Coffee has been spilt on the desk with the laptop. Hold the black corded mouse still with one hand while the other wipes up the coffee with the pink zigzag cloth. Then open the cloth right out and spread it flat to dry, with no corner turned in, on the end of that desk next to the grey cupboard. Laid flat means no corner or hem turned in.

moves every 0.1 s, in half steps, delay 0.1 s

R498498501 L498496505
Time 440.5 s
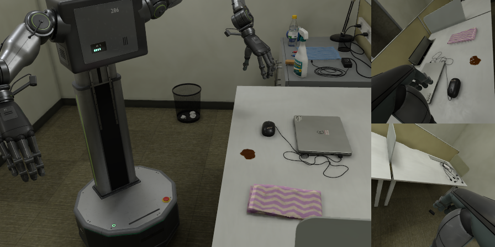C529 R391637454500600500557500418114t518487647i525624648m505625649r485625645l467623622e320631517 L570664653500600500443500582114t518513647i525376648m505375649r485375645l467377622e545564747

Rt508504502i500504499m500501500
Rt544531501i502518492m500511498r500505499l500501500
Rt568567484i504534480m500527495r498514495l497505497
Rt559596460i506539471m500541486r496535482l492512492
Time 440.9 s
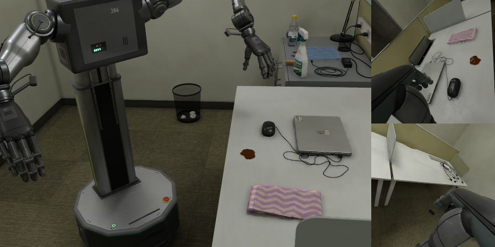C529 R391637454500600500557500418112t547504649i526635644m505632648r485628644l467623622e320631517 L571664653500600500443500582114t518513647i525376648m505376649r485375645l467377622e545564747

Rt512602444i505528477m501542476r495534480l488519484
Rt479573456m501523484r496528479l489520481
Rt472537479i501506494m500512489l494511488
Rt486511495i500504496m500507493r499508492l498505494
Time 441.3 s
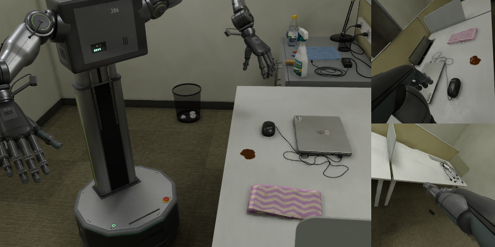C529 R391637454500600500557500418037t576617591i532668619m505676627r480667621l454644604e320631517 L571664653500600500443500582114t518513647i525376648m505376649r485375645l467377622e545564747

Rt494503499i500503496m500502498r500499501l500499500
Rt497501500i499499501r501495505l503495506
Ri499500500l503496505
Ri500501499
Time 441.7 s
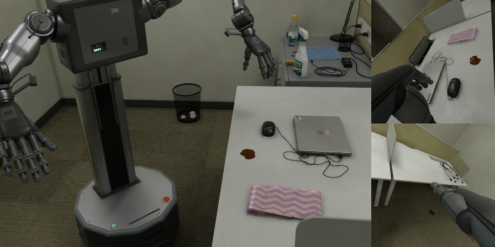C529 R391637454500600500557500418032t566623589i531668619m505680624r480667621l455643605e320631517 L571664653500600500443500582114t518513647i525376648m505376649r485375645l467377622e545564747

Rr500499501l501494506
hold
Ri500499500
Ri500499501l500499501
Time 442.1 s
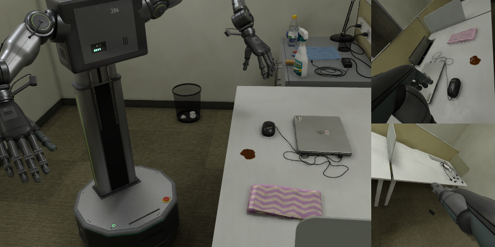C529 R391637454500600500557500418033t566623589i531669618m505679624r480666622l456637612e320631517 L571664653500600500443500582114t518513647i525376648m505376649r485375645l467377622e545564747

Ri500498502
Ri500498502
Ri500498502
hold
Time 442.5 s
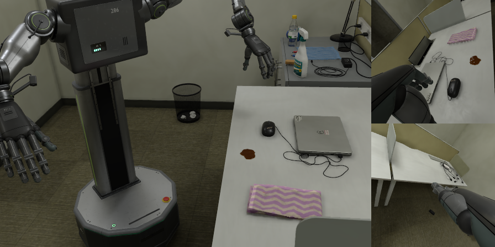C529 R391637454500600500557500418032t566623589i531666620m505679624r480666623l456637612e320631517 L571664653500600500443500582114t518513647i525376648m505376649r485375645l467377622e545564747

Rl500501499
hold
hold
hold
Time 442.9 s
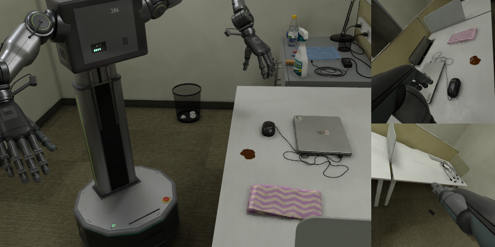C529 R391637454500600500557500418031t566623589i531666621m505679624r480666623l457636612e320631517 L571664653500600500443500582114t518513647i525376648m505376649r485375645l467377622e545564747

hold
R497498503
R495498504
hold
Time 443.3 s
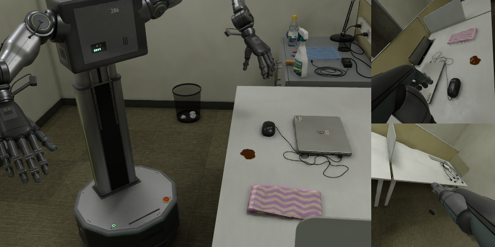C529 R391637454500600500557500418031t566623589i531666621m505679624r480666623l457636612e320631517 L571664653500600500443500582114t518513647i525376648m505376649r485375645l467377622e545564747

hold
hold
R501498502 L497494503
R513500505499498498500 L501488497498496501500t500497501i500504501m500504500r500504500l500503501
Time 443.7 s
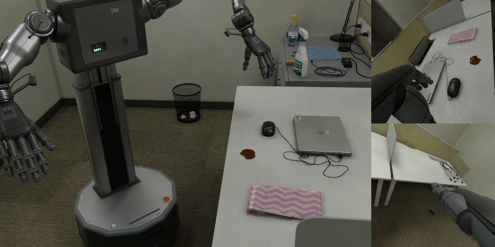C529 R391637454500600500557500418031t566623589i531666621m505679624r480666623l457636612e319631518 L570664653500600500443500582114t518513647i525376648m505376649r485375645l467377622e545564747

R530502513499496498500 L503482488495490502500t500493501i500507501m500507500r500507500l500505503
R556506524498492496500 L510472474491482504500t500490501i500509500m500510500r500510500l500507504
R582508532497488497500 L514464461487474506500t500489500i500509500m500511500r500510500
R603510540496486495500 L520454450484468507500t500496500i500501500m500501500r500505500l501505502
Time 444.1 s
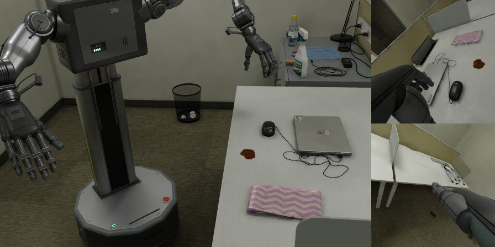C529 R397638456501600499559499420031t566623589i531666621m505679624r480666623l457636612e323633517 L572661650498600497437501578101t518504648i525385649m505384649r485384645l467383626e545568749

R616512545496484495500 L522450440482464508500t500486501i500506501m500504500r500504500l500503501
R621514548498484495500 L523448438480462509500t500499500i500503500
R623514547498482495500 L521446434480462509500t500496500i500501500m500502500
R621514548498482495500 L522446436480462509500t500487500i500506500m500505500
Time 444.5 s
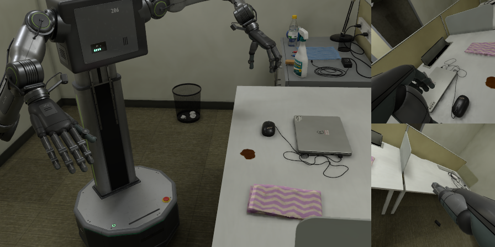C529 R416640463504600498566496425031t566623589i531666621m505679624r480666623l457636612e339641518 L576653639495599486422505563087t518495649i525391650m505389649r485389645l468392629e547586750

R621514548495482493500 L521446434480462509500t500502499i500500499m500501500
R621514548495484493500 L521446434480462509500t500506499
R621514548495484493500 L521448434480462509500
R623512547498484495500 L519450439482464508500i500499500
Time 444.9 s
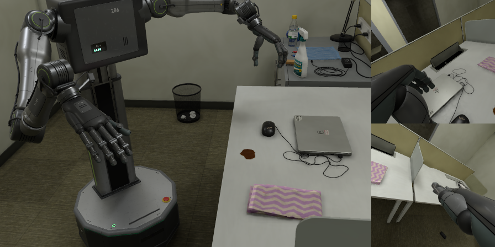C529 R438643471507600496573492432031t566623589i531666621m505679624r480666623l457636612e359648522 L580644627494596473410506543087t518496648i525391649m505391649r485389645l468392629e551604741

R620514546498482495500 L518456446484468507500
R620514546498482495500 L512464458487474506500
R620514546495482493500 L507474471490482502500
R621514548495484493500 L502482484
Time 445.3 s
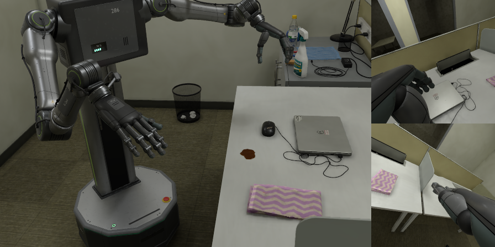C529 R459646478510599496579489440031t566623589i531666621m505679624r480666623l457636612e378652529 L583637618495593464403505526089t518498648i525390649m505391649r485389645l468392629e555617728

R621512548495484493500 L499490494497496499500
R619512548495484493500 L497494499500498500500
R621514548495482493500
R620514546497482493500
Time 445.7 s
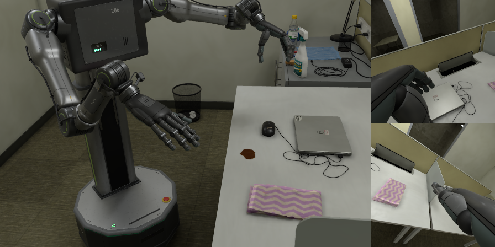C529 R480648486513599494584485449031t566623589i531666621m505679624r480666623l457636612e395653537 L584636616496593462403505522089t518498648i525390649m505391649r485389645l468392629e555619724

R620514546497482493500
R620512546497484493500
R620514546494484492500
R620514546494484492500
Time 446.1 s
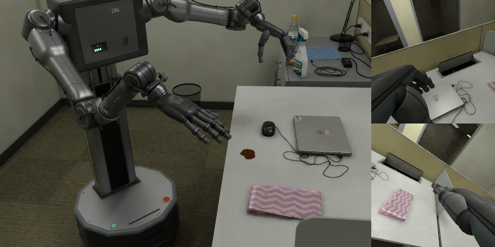C529 R501651493517598494589482458031t566623589i531666621m505679624r480666623l457636612e409650545 L584636616496593463403505522089t518498648i525390649m505391649r485389645l468392629e556620723

R620514546496484491500
R620512546497484493500
R618512545497484493500
R611512543495484493500
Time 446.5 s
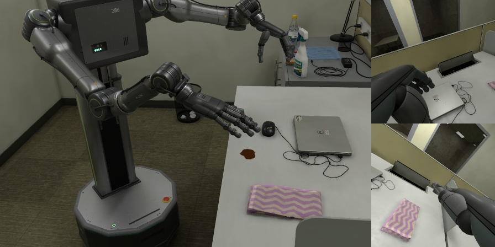C529 R522654501521598494592478467031t566623589i531666621m505679624r480666623l457636612e421645551 L584636616496593463403505522089t518498648i525390649m505391649r485389645l468392629e556620723

R599510537495486493500
R578508529497490493500
R554504520498494495500
R528502510
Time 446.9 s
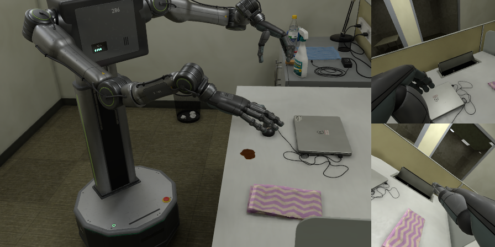C529 R539656507524597494594476475031t566623589i531666621m505679624r480666623l457636612e430635554 L584636616496593463403505522089t518498648i525390649m505391649r485389645l468392629e556620723

R508498503
hold
R496496502501500497500
hold
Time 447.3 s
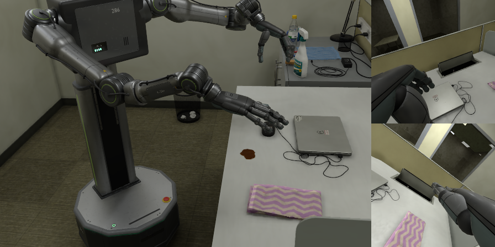C529 R542656508525597493594475476031t566623589i531666621m505679624r480666623l457636612e432633555 L584636616496593463403505522089t518498648i525390649m505391649r485389645l468392629e556620723

hold
hold
hold
hold
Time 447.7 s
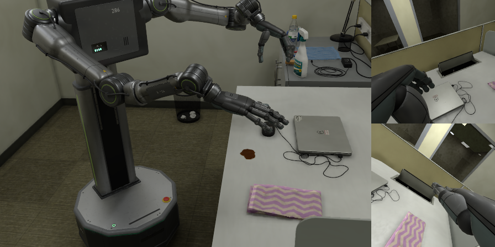C529 R542656508525597494594474476031t566623589i531666621m505679624r480666623l457636612e432633555 L584636616496593462403505522089t518498648i525390649m505391649r485389645l468392629e556620723

R493496499 L495494502
hold
hold
hold
